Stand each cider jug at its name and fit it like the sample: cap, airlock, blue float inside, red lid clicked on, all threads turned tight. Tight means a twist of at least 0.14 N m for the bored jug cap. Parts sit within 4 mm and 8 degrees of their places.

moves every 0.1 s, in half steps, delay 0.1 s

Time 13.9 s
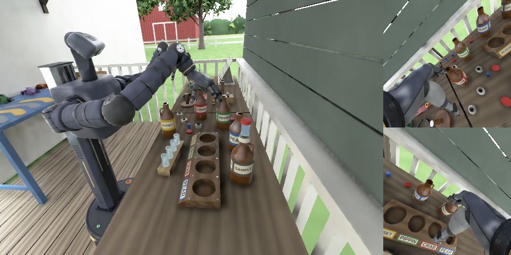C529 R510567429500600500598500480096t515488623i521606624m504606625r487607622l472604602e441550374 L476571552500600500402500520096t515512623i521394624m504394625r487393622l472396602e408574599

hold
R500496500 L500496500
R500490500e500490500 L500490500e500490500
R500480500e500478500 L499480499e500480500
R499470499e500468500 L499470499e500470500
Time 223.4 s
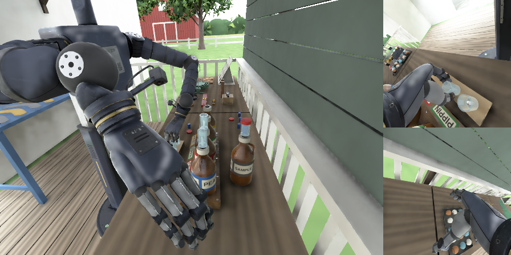C529 R487559297500600500576500435096t515474615i521620615m504620616r487621613l472616593e387511319 L468625440501600500566500575026t515475625i524434626m507433626r490460566l478461560e495544528

Lt502475492i498512497m499511496l501499497
Li498513496r500500497
Lt502477492i498515495m500513495r500500497l501500497
Lm500512496r500500497l500500498
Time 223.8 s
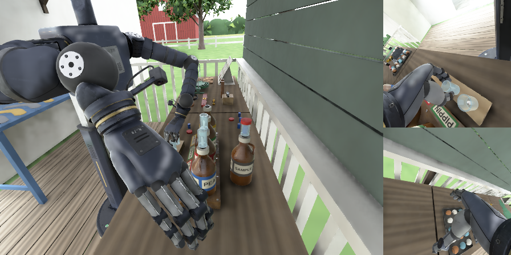C529 R487559297500600500576500435096t515474615i521620615m504620616r487621613l472616593e387511319 L468625441501600500566500575024t515472624i523433625m505433625r490460563l479460557e495544528

Lt502476492i499514496r500500497l500500498
L499496501r500499497l500500498
L499480501e506484503
L500460500r500499498l500499498e508474506
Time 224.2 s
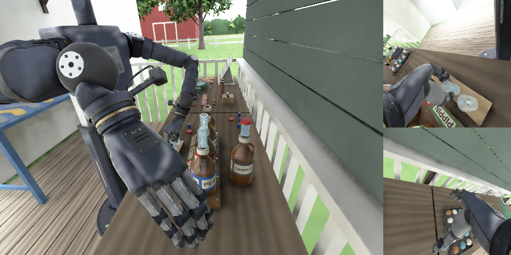C529 R487559297500600500576500435096t515474615i521620615m504620616r487621613l472616593e387511319 L468624441501600500566500575023t515472624i524434625m506433625r490460559l479460554e495544528

L503446500500498500500e507472510
L506438503501494501500e505470517
L519420509500484500500r499499499l500499499e503456533
L536404518500472500500e496444552
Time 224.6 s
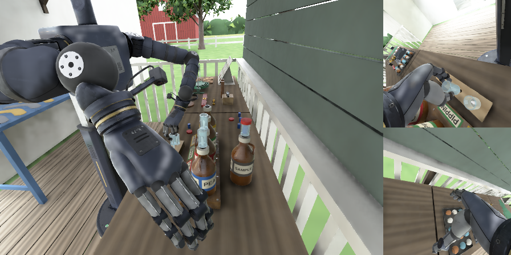C529 R487559297500600500576500435096t515474615i521620615m504620616r487621613l472616593e387511319 L468613441500600500565500576023t515472624i524434625m506433625r490459557l478459552e497537530

L547400525500462500500e487442563
L554402529500454500500r500498499e480442564
L562404532500448500500
L568408533500446503500
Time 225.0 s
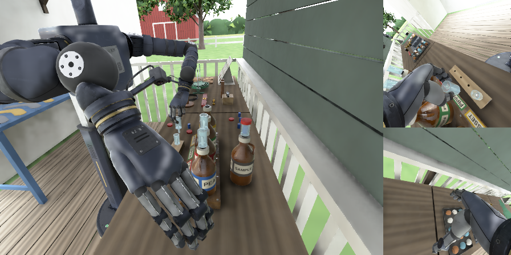C529 R487559297500600500576500435096t515474615i521620615m504620616r487621613l472616593e387511319 L478592446501600500541500591023t515472624i524434625m506433625r490458556l478459551e494525544

L569412534500444503500
L572416537500440500500
L575422537501440499500
L575432537500440500500
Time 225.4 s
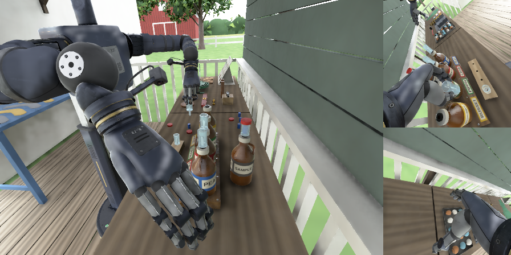C529 R487559297500600500576500435096t515474615i521620615m504620616r487621613l472616593e387511319 L494572454500600500498500600023t515472624i524434625m506433625r490457556l478459551e487516557

L574448536500440500500
L568468533501442501500
L550498525500458500500
L529522514501476499500
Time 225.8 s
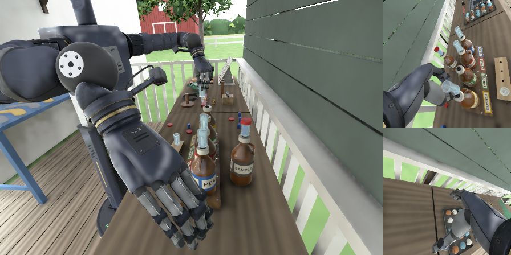C529 R487559297500600500576500435096t515474615i521620615m504620616r487621613l472616593e387511319 L510560461500600500454500589023t515472624i524434625m506433625r490457556l478459551e482512562

L513522505501490499500
L503510500
L500504500500500500500
L499500501
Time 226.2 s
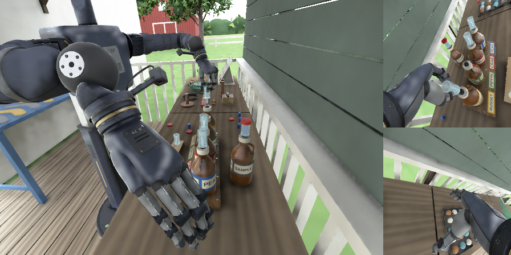C529 R487559297500600500576500435096t515474615i521620615m504620616r487621613l472616593e387511319 L514564463500600500445500583023t515472624i524434625m506433625r490457556l478459551e482513562

hold
hold
L500500500
L500504500
L500510500e501498499
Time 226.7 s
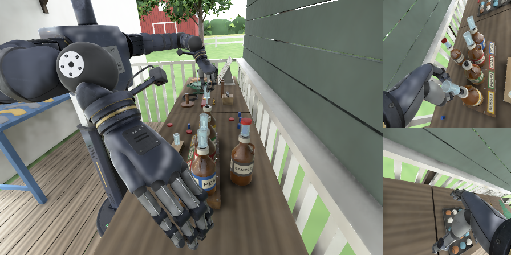C529 R487559297500600500576500435096t515474615i521620615m504620616r487621613l472616593e387511319 L514564463500600500445500583023t515472624i524434625m506433625r490457556l478459551e482513562

L500512500e501496499
L500510500
L500510500
L500510500
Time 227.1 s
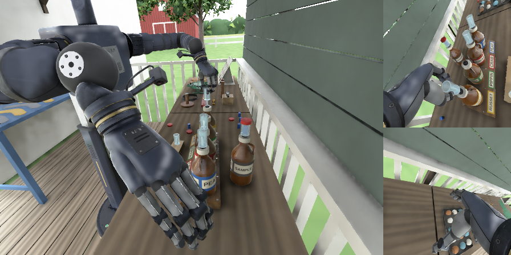C529 R487559297500600500576500435096t515474615i521620615m504620616r487621613l472616593e387511319 L514566463500600500445500583023t515472624i524434625m506433625r490457556l478459551e482513562

L500510500
L499512501
L499512501
L500510500
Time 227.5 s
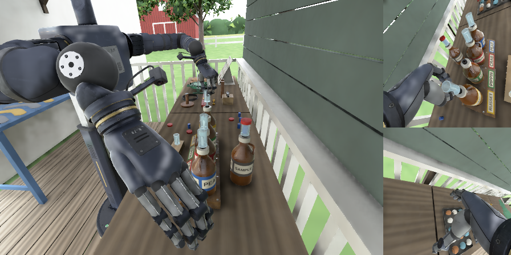C529 R487559297500600500576500435096t515474615i521620615m504620616r487621613l472616593e387511319 L514569464500600500445500583023t515472624i524434625m506433625r490457556l478459551e482514562

L500510500
L500510500
L500510500
L500512500
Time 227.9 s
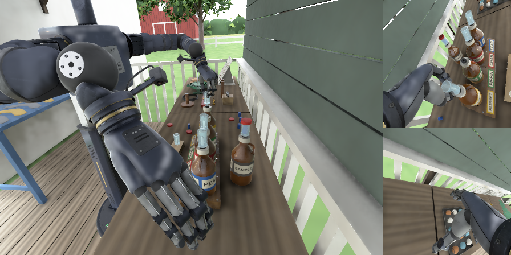C529 R487559297500600500576500435096t515474615i521620615m504620616r487621613l472616593e387511319 L514571463500600500445500583023t515472624i524434625m506433625r490457556l478459551e482514562

L500512500
L500510500
L499510501
L499510501
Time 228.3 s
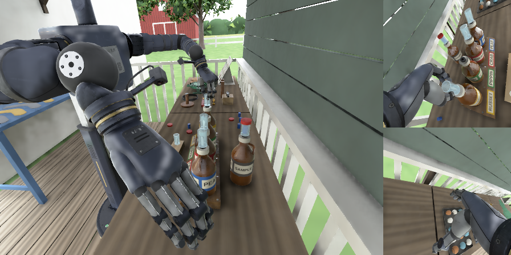C529 R487559297500600500576500435096t515474615i521620615m504620616r487621613l472616593e387511319 L514574463500600500445500583023t515472624i524434625m506433625r490457556l478459551e482515562

hold
L500500500
hold
hold
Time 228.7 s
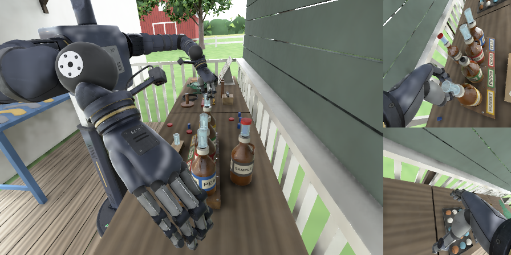C529 R487559297500600500576500435096t515474615i521620615m504620616r487621613l472616593e387511319 L514574463500600500445500583023t515472624i524434625m506433625r490457556l478459551e482516562

hold
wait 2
Lt500487496i498507498m500506498
Lt500499500i500501500m500501500
Lt500501500i500499500m500499500
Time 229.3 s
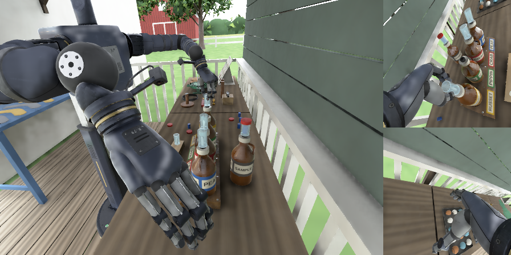C529 R487559297500600500576500435096t515474615i521620615m504620616r487621613l472616593e387511319 L514574463500600500445500583024t515473624i524434625m506433625r490457556l478459551e482516562

Lt500502500i501497500m500497500
Lt500503500i500496500m500496500
Lt500506500i500494500m500494500r500501502l500501502
Lm500496500r500502505l500501504
Lt500503500r500501504l500501503
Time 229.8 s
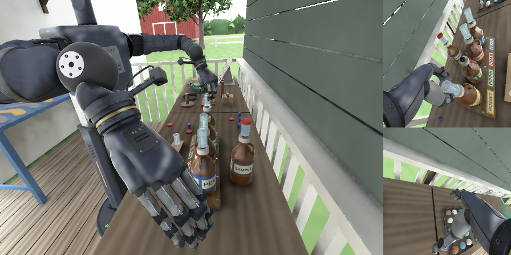C529 R487559297500600500576500435096t515474615i521620615m504620616r487621613l472616593e387511319 L514574463500600500445500583035t515478624i525428625m506427625r490457557l478459552e482516562

Li499499500r500503504l501502503
Lr500502504l501502503
L499488501t500501500l501501503
L499468501
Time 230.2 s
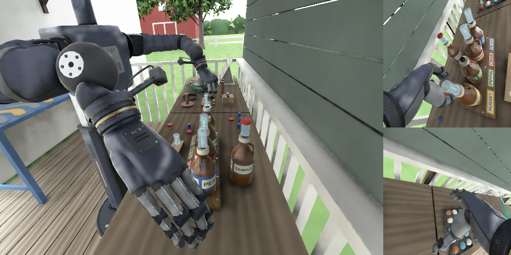C529 R487559297500600500576500435096t515474615i521620615m504620616r487621613l472616593e387511319 L514574463500600500445500583039t515480624i524426625m506426625r490460563l479462557e482516562

L507452510500496500500m501499500r500500502l500500502
L520440525500488500500r500500502
L536458545500478500500t500495500i500505500m500504500l500500501
L554498570500468500500
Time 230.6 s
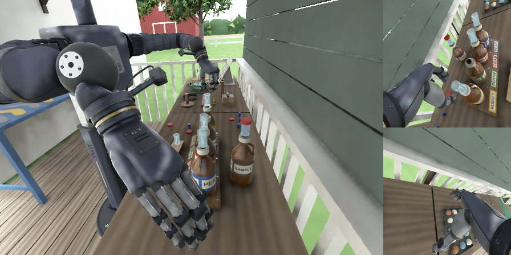C529 R487559297500600500576500435096t515474615i521620615m504620616r487621613l472616593e387511319 L517563467500600500440500580040t515481624i524426625m507425625r490460565l478462559e480513564

L564532585500464500500m500505500
L566550586500464500500t500497500m500502500
L562556582500464500500t501486497i499507498m500506498r500499498l501499498
L559560579500464500500t500498500i500502500m500501500r500499500l501499500
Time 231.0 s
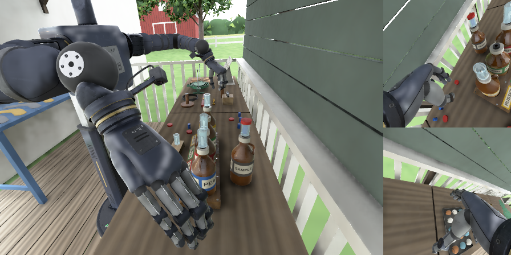C529 R487559297500600500576500435096t515474615i521620615m504620616r487621613l472616593e387511319 L531570485500600500420500560029t515475624i523431625m506431625r490460565l478461559e473514570

L559564579501464499500t501490498i500506499m500506499r500499499l500499499
L559566576501466499500t500507501i501496501m500498501r500500502l500500501
L558568575500466500500t500506501e506502497
L558568575500466500500m500496501e510508491
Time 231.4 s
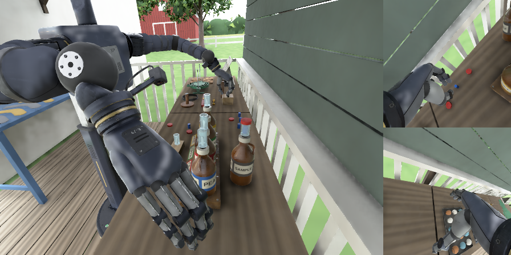C529 R487559297500600500576500435096t515474615i521620615m504620616r487621613l472616593e387511319 L544585503499600500407500537021t515470623i524434625m506434624r490459565l479461559e471516572

L558568575501466499500e515512489
L554572573501466499500e516518485
L556568573500468497500e522522480
L555572572500468500500
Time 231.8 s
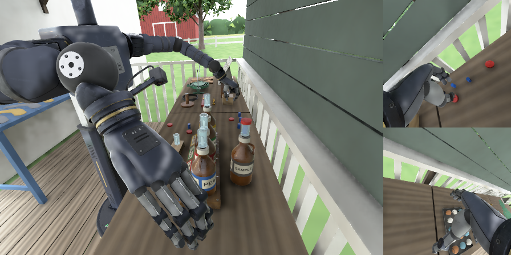C529 R487559297500600500576500435096t515474615i521620615m504620616r487621613l472616593e387512319 L556600519500600500401500512028t515475624i524431625m506431625r490460566l479461559e474519569

L555574572500468500500
L555574572501468499500
L554574570501468499500
L552572566501468499500
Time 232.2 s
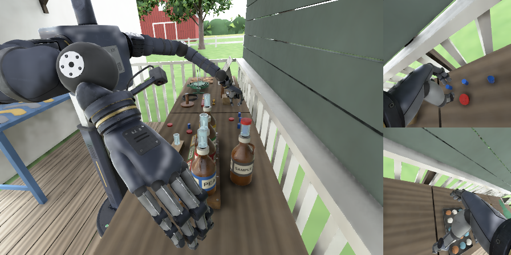C529 R487559297500600500576500435096t515474615i521620615m504620616r487621613l472616593e387511319 L569617536500600500401499487028t515475624i524431625m506431625r490460566l479461559e480526562

L544562557501472499500
L534546542500480500500
L522528526500488500500
L509514510
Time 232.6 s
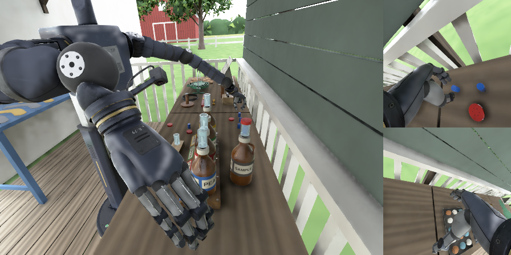C529 R487559297500600500576500435096t515474615i521620615m504620616r487621613l472616593e387511319 L578629547499600500405499470029t515475624i524431625m506431625r490460566l479461559e487536550

L501504501501498499500
hold
hold
hold
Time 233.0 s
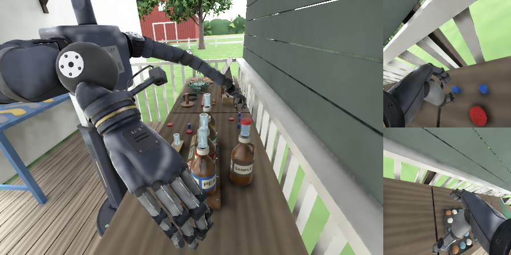C529 R487559297500600500576500435096t515474615i521620615m504620616r487621613l472616593e387511319 L578630548500600500405500468029t515475624i524431625m506431625r490460566l479461559e488538548

hold
hold
L500500497
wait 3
L499516499
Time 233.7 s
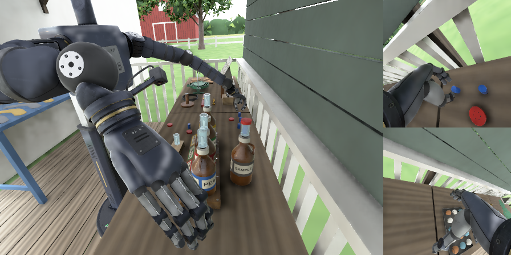C529 R487559297500600500576500435096t515474615i521620615m504620616r487621613l472616593e387511319 L578630547500600500405500468029t515475624i524431625m506431625r490460566l479461559e488538548

L499530499
L500534497
L501530499
L499518499
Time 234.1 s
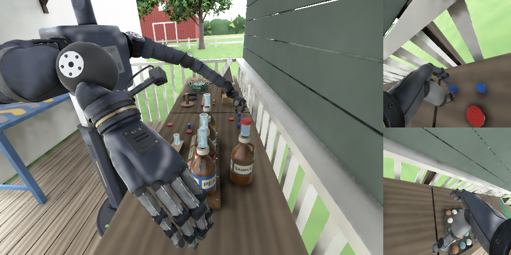C529 R487559297500600500576500435096t515474615i521620615m504620616r487621613l472616593e387511319 L578635547500600500405500468029t515475624i524431625m506431625r490460566l479461559e489542544

hold
L499500501499500499500
Lt500496500i500504500m500504500
L500500500t500490500i500511500m500510500
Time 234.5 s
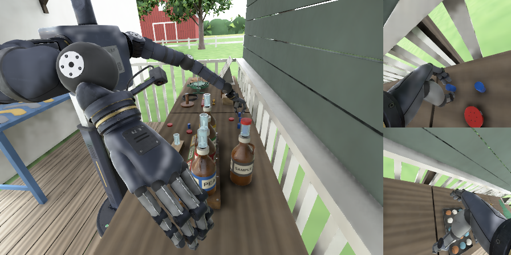C529 R487559297500600500576500435096t515474615i521620615m504620616r487621613l472616593e387511319 L578637547500600500405500468029t515475624i524431625m506431625r490460566l479461559e489544543

Lt500496500i499502500m500502500r500500499
Li500502500m500502500r500501500
Lt500497500i500504500m500504500
Lt500497500i500505500m500505500
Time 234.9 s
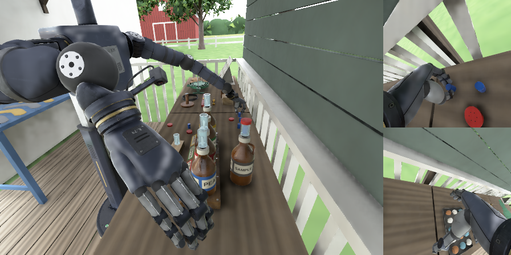C529 R487559297500600500576500435096t515474615i521620615m504620616r487621613l472616593e387511319 L578637547500600500405500468018t515469624i524436625m506436625r490460566l479461559e489544543

Lt500496500i500504500m500504500
Lt500498499m500501499r500499499
Lt500496499i499501499m500501499r500499498l500500498
Lt500494499i499503499m500503499r500500497
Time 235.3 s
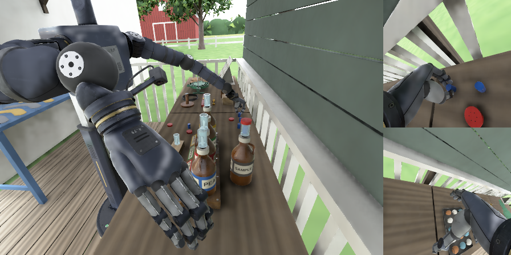C529 R487559297500600500576500435096t515474615i521620615m504620616r487621613l472616593e387511319 L578637547500600500405500468013t515468625i524440626m506440626r490460566l479461559e489544543

Lr500500497l500500497
Lt500495499r500500497
hold
L499496499
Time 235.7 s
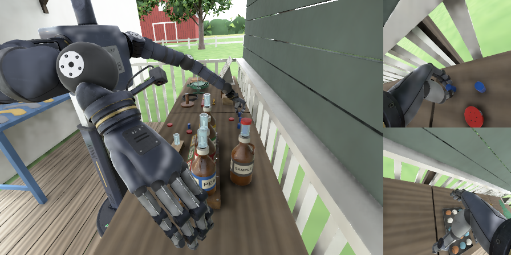C529 R487559297500600500576500435096t515474615i521620615m504620616r487621613l472616593e387511319 L578637547500600500405500468012t515468625i524440626m506440626r490460562l478461556e489544543

L493476490500504500500r500499499l500499499e500468524
L484454480500510500500
L468434462500518500500
L453424443500526500500
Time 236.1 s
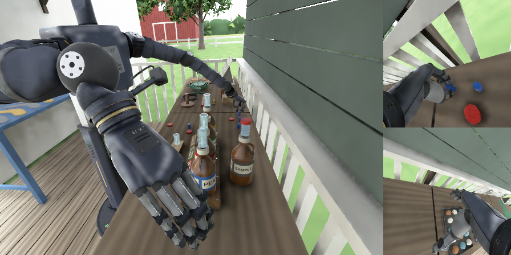C529 R487559297500600500576500435096t515474615i521620615m504620616r487621613l472616593e387511319 L577632545500600500404500471012t515468625i524440626m506440626r490459561l478460555e488538548

L446418433500532500500
L444416427500534503500
L444418424500534503500
L444420424499534501500
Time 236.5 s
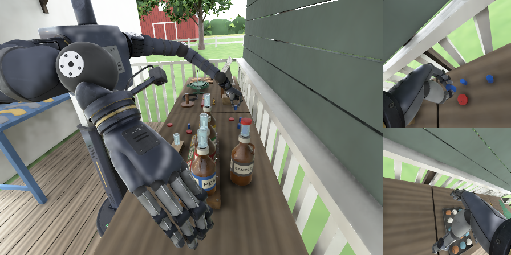C529 R487559297500600500576500435096t515474615i521620615m504620616r487621613l472616593e387511319 L565615531501600500400501493012t515468625i524441626m506440626r490459561l478460555e480525562

L444420424499534501500
L442420423499536501500
L441422421499536501500
L441422421500536503500
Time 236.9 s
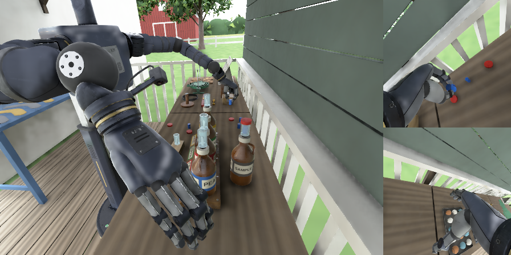C529 R487559297500600500576500435096t515474615i521620615m504620616r487621613l472616593e387511319 L553597514501600500402501519012t515468625i524441626m506440626r490459561l478460555e473519570

L441424421501536501500
L441424421500536500500
L440426420499536501500e506482497
L438430418500536503500
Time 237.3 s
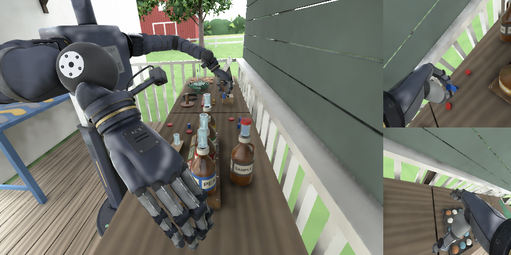C529 R487559297500600500576500435096t515474615i521620615m504620616r487621613l472616593e387511319 L540580497501600500410501545012t515468625i524441626m506440626r490459561l478460555e471516572

L437432417499538501500
L437434417499538501500
L437440417500538500500
L437452417500538500500
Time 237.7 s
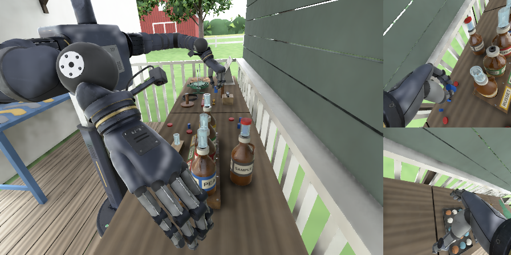C529 R487559297500600500576500435096t515474615i521620615m504620616r487621613l472616593e387511319 L525565478500600500426500568012t515468625i524441626m506440626r490459561l478460555e475513569

L450480434499530501500
L468506456500520503500
L484514480
L496508496500502500500
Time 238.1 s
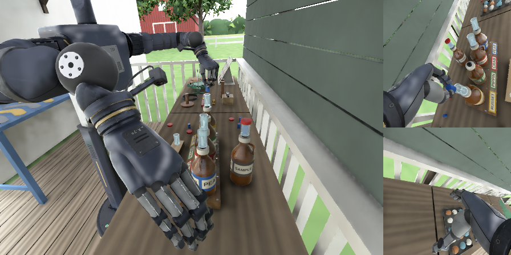C529 R487559297500600500576500435096t515474615i521620615m504620616r487621613l472616593e387511319 L514559464500600500444500583012t515468625i524441626m506440626r490459561l478460555e482512562

hold
hold
L500500500
hold
hold
